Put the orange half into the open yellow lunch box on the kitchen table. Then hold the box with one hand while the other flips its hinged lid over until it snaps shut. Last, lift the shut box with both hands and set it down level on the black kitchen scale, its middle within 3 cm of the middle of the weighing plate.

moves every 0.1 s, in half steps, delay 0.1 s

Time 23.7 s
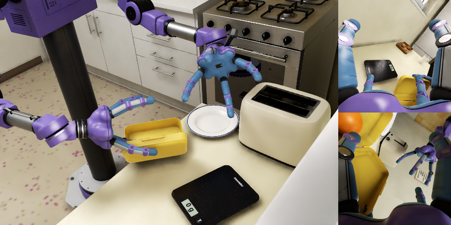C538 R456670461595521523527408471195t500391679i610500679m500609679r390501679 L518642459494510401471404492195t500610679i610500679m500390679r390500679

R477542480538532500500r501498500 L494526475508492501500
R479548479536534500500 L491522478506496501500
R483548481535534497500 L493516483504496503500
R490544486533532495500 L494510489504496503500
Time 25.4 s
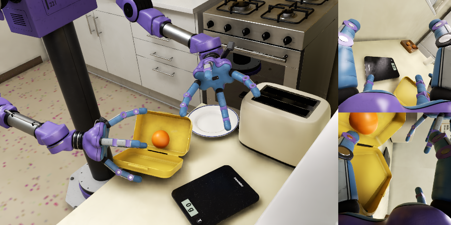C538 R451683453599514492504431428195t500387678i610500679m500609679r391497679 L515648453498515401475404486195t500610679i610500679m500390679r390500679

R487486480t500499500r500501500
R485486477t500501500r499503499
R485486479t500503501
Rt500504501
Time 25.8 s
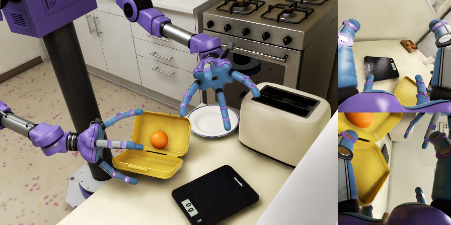C538 R448680449599514492505430429195t500386678i610500679m500609679r391498679 L515648453498515401475404486195t500610679i610500679m500390679r390500679

Rt500503501r499501500
hold
hold
R497488495500498500500t500507500i494500500m500494500r507500500
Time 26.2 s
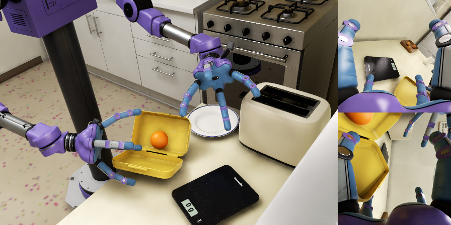C538 R447680448599514492505430429195t500390679i610500679m500609679r390500679 L515648453498515401475404486195t500610679i610500679m500390679r390500679

R493474491498496502500t500513500i488500500m500488500r512500500
R490460486495494503500t500512500i488500500m500488500r512500500
R488452488495492505500t500509500i489500500m500489500r511500500
R489446492493488507500t500505500i489500500m500488500r511500500
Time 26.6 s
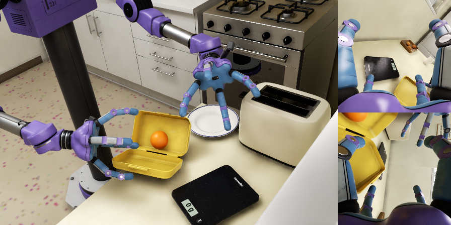C538 R445674446599516495508429430175t500403679i598500679m500597679r402500679 L515648453498515401475404486195t500610679i610500679m500390679r390500679

R492446501491482507500t500505500i489500500m500488500r511500500
R501456508486476510500t500505500i489500500m500488500r511500500
R510470514484472514500t500507500i489500500m500488500r511500500
R518488515483470516500t500508500i489500500m500488500r511500500
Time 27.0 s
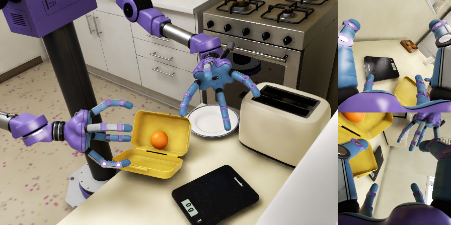C538 R444664447597523508522424439154t500409679i585500679m500583679r415500679 L515648453498515401475404486195t500610679i610500679m500390679r390500679

R522500518483472516500t500509500i489500500m500488500r512500500
R522508518484474514500t500509500i488500500m500488500r512500500
R522512518486474514500t500509500i488500500m500488500r512500500
R522512518486474514500t500509500i488500500m500488500r512500500
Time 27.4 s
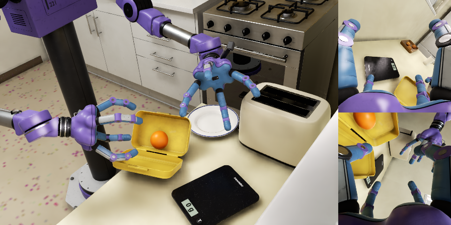C538 R449665452590536525543421456126t500422679i570500679m500567679r431500679 L515648453498515401475404486195t500610679i610500679m500390679r390500679

R524512518486476514500t500509500i488500500m500489500r512500500
R522512516488478512500t500512500i495500500m500495500r505500500
R520512515488480512500t500512500i495500500m500496500r505500500
R518512515488482510500t500512500i496500500
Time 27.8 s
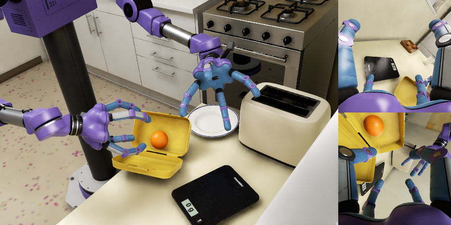C538 R453668455583545534555422470106t500433679i560500679m500559679r440500679 L515648453498515401475404486195t500610679i610500679m500390679r390500679

R516514517491484509500t500503500i492500499m500492499r508500499
R512514514493486507500t500512497i478500494m500479494r522500494
R510516512495488507500t500504499i495500499m500495499r505500499
R508516511495492505500t500502500i505500501m500506501r494500501
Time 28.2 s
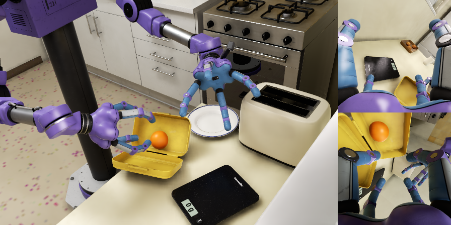C538 R455671459575552541562424483078t500446677i545500676m500544676r456500676 L515648453498515401475404486195t500610679i610500679m500390679r390500679

R506514511495494503500r488500503
R504516511497496504500t500498501
R504516511497496504500
R504516511498496502500
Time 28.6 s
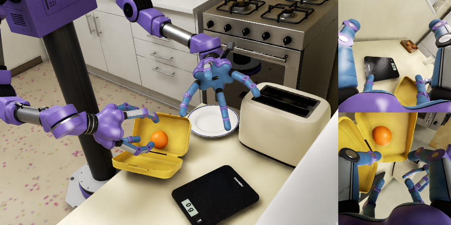C538 R457675461572555542565425487093t500443679i556500679m500556679r444500679 L515648453498515401475404486195t500610679i610500679m500390679r390500679

R505514509498496502500
R505516509497496504500
R505514509497496504500
R504514511498496502500
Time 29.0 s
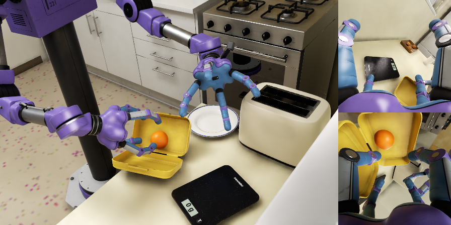C538 R457678463570557543566426490093t500443679i556500679m500556679r444500679 L515648453498515401475404486195t500610679i610500679m500390679r390500679

R504516511498496502500
R505516509498496502500
R503514509498496502500
R503512507498496502500
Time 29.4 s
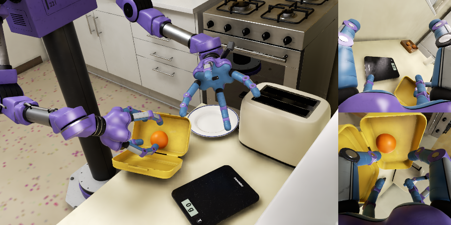C538 R458681465568558544567426494093t500443679i556500679m500556679r444500679 L515648453498515401475404486195t500610679i610500679m500390679r390500679

R503510507498498502500
hold
R500502502
hold
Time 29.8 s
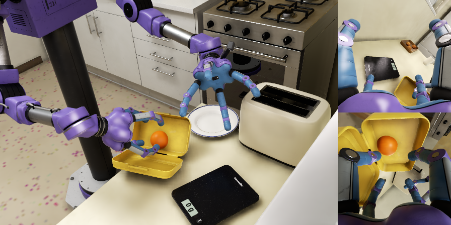C538 R458682466567559544568427495093t500443679i556500679m500556679r444500679 L515648453498515401475404486195t500610679i610500679m500390679r390500679

hold
R503508509t500495500i506500500m500506500r494500500
R507518519
R512526528
R512528530
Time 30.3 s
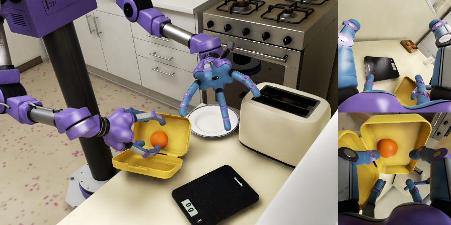C538 R459685469567559544568427495102t500439679i561500679m500561679r439500679 L515648453498515401475404486195t500610679i610500679m500390679r390500679

R512528528
R508522524
R506512515
hold
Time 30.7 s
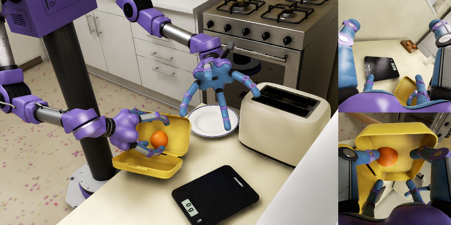C538 R462690474567559544568427495104t500439679i562500679m500562679r438500679 L515648453498515401475404486195t500610679i610500679m500390679r390500679

hold
hold
Rt500492500i507500500m500508500r492500500
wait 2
R500500500i504501500
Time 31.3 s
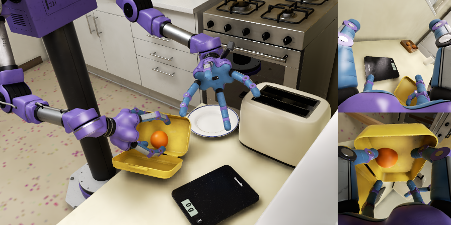C538 R462690474567559544568427495116t500432679i566499679m500568679r432500679 L515648453498515401475404486195t500610679i610500679m500390679r390500679

Ri504501500m500501500r499500500
hold
hold
hold
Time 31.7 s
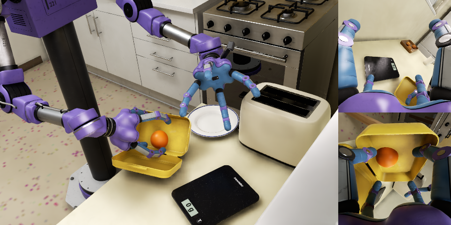C538 R462690474567559544568427495119t500431679i569500679m500569679r431500679 L515648453498515401475404486195t500610679i610500679m500390679r390500679

hold
Rt500498500i504501500m500502500r498500500
Rt500497500
Ri504501500
Ri504501500
Rt500497500
R500502500t500496500
hold
Rt500494500i505502500m500502500r498500500
R498502498i506502500
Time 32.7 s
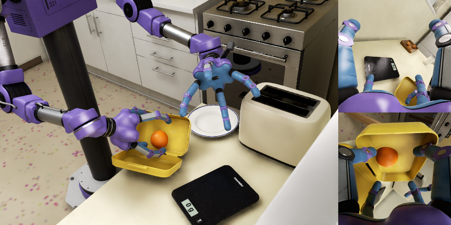C538 R462690474567559544568427495121t500430679i571499679m500571679r429500679 L515648453498515401475404486195t500610679i610500679m500390679r390500679

R499502496t500493500
R498502490t500492501
R496502485498500502500i506503500
R495502483493498503500t500492500
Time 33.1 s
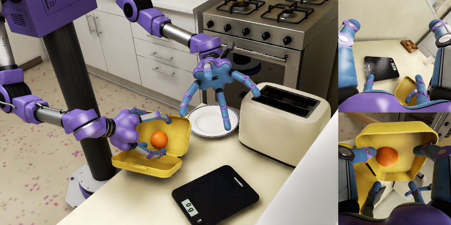C538 R462690473567559545568427495123t500430679i572499679m500572679r428500679 L515648453498515401475404486195t500610679i610500679m500390679r390500679

R497504481487498504500t500492500
R497504481483498505500t500492500
R499504482481496507500
R501506482476494508500t500491500i501501500
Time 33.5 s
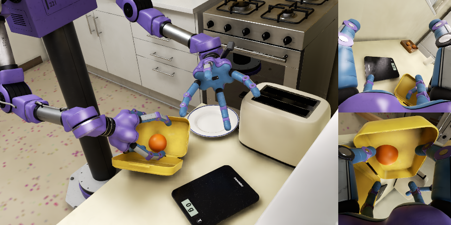C538 R461690470565564541570429501124t500429679i575501679m500572679r428500679 L515648453498515401475404486195t500610679i610500679m500390679r390500679

R503506482472492508500
R502508484468490509500i500501500
R502510486468490509500
R502512490466488509500t500491500i499501500
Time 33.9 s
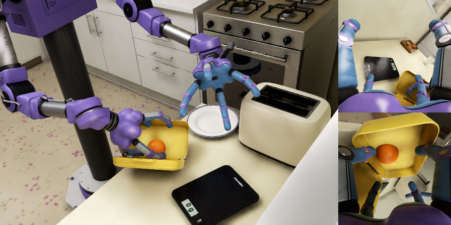C538 R462690466558575531574435518125t500428679i575501679m500572678r428500679 L515648453498515401475404486195t500610679i610500679m500390679r390500679

R501514492466488509500i499500500
R503516494467488507500i499500500
R503516496467488507500t500495500i499500500m500499500r501500500
R502514500469488505500t500506500i494499500m500494500r506500500
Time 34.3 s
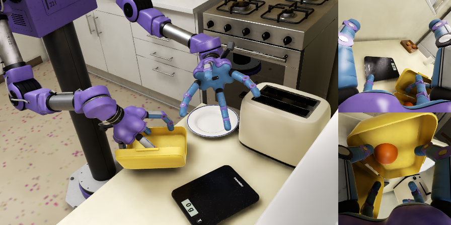C538 R462693464550585515575448541132t500421679i574501679m500572678r428500679 L515648453498515401475404486195t500610679i610500679m500390679r390500679

R501510504469490505500t500512499i490499499m500490499r510500499
R503512507473490504500
R504512511475490502500t500501500i504500500m500505500r495500500
R502510510479492503500t500496501m500508501
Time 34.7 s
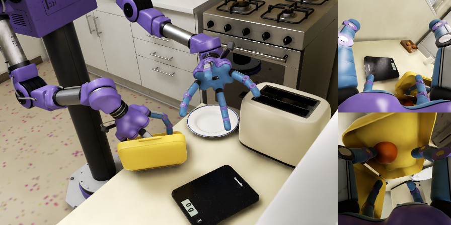C538 R462695464548588503573459555113t500432678i565500678m500564678r437500678 L515648453498515401475404486195t500610679i610500679m500390679r390500679

R500508510482494501500
R501508508488496502500t500498500i505500500
R499508506492498501500i507501500
Rt500497500i508501500
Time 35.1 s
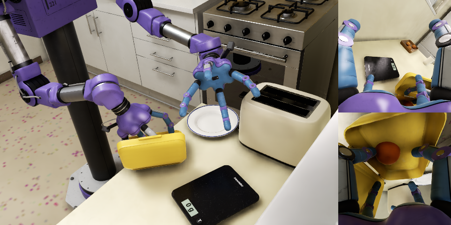C538 R462697466546589496571466562123t500430679i567499679m500572679r428500679 L515648453498515401475404486195t500610679i610500679m500390679r390500679

R500504502t500496500i509502500
Rt500495500i510502500
Rt500494500i511503500
Ri512503499
R502504500498498500500t500493500i513504499
R502502498498494500500i514504499
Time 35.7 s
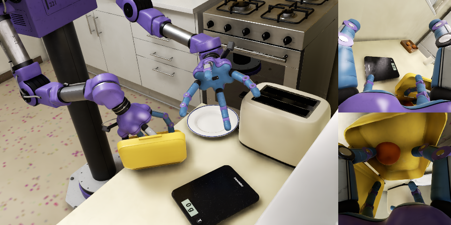C538 R462697466546589495571467563122t500430679i568498679m500572679r428500679 L515648453498515401475404486195t500610679i610500679m500390679r390500679

R505502497498486498500t500492500i515505499
R509500493498478498500t500491500i516505499
R511500492498472500500i516506499
R514500490498468500500t500489500i516506499
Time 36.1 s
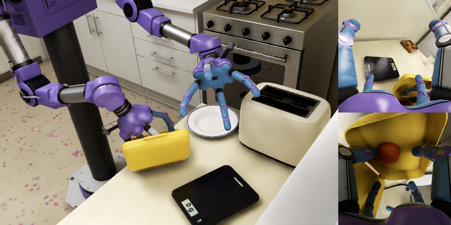C538 R464697465546589502561466572121t500431678i569498679m500572679r428500679 L515648453498515401475404486195t500610679i610500679m500390679r390500679

R514500488496466497500i517507498
R514500490496466497500t500488500
R514500490498466500500t500487501i518507498
R514500490498466500500t500486501i519508498
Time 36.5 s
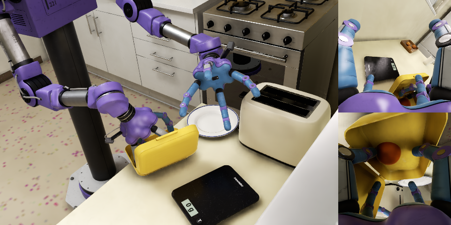C538 R467697464545588512544466583121t500431678i569498679m500572679r428500679 L515648453498515401475404486195t500610679i610500679m500390679r390500679

R514500490496466497500t500485501
R513502492498466498500i520509498
R513502492498466498500t500485500i521509498
R513502492498466498500t500484500i522510498
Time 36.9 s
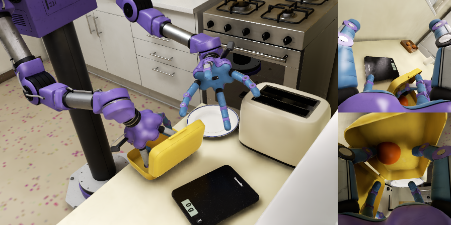C538 R469697462541588523522466591122t500430679i569498679m500572679r428500679 L515648453498515401475404486195t500610679i610500679m500390679r390500679

R513502494498466498500i522510498
R513502494498466498500t500483499i523511497
R513502492498468498500
R511502492498468498500t500482499i524512497
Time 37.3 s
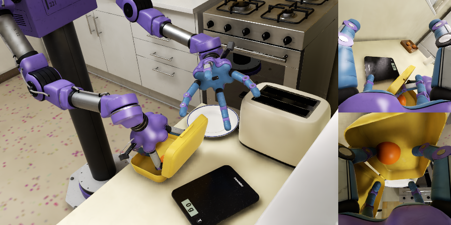C538 R472697461533588533496466594122t500430679i569498679m500572679r428500679 L515648453498515401475404486195t500610679i610500679m500390679r390500679

R509502493498474498500t500481500
R507502497498482498500i525512497
R504502499498490498500t500480499i526513496
hold
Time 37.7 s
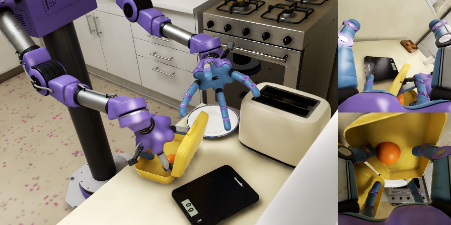C538 R473697461528588537484466593123t500430679i569498679m500572679r428500679 L515648453498515401475404486195t500610679i610500679m500390679r390500679

R502502500499498496500t500479499i527514496
hold
Ri528514495
Rt500495501i508509499m500494500r506500500
Rt500508501i493504500m500488500r512500500
Rt500510501i491502500m500488500r512500500
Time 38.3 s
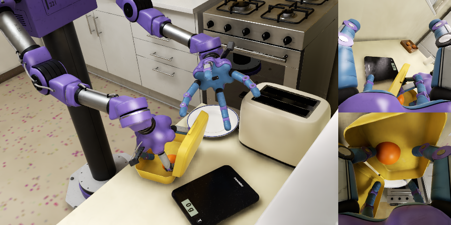C538 R474697461527589537483466593122t500430678i569498679m500572679r428500679 L515648453498515401475404486195t500610679i610500679m500390679r390500679

Rt500509500i495500500m500495500r505500500
Ri495499500m500496500r504500500
Rt500503499i496499499m500495499r504500499
Rt500506498i489500498m500489498r511500498
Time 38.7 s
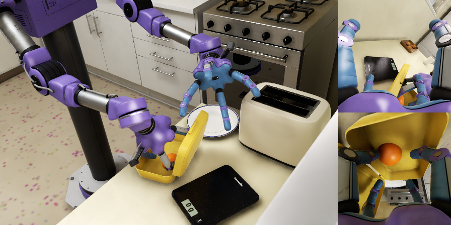C538 R474697461529588537482467593101t500440679i562500679m500561679r439500679 L515648453498515401475404486195t500610679i610500679m500390679r390500679

Rt500507499i489500498m500488498r511500499
Rt500499501i501500501m500502501r499500501
Ri505500501
R498500500t500496501
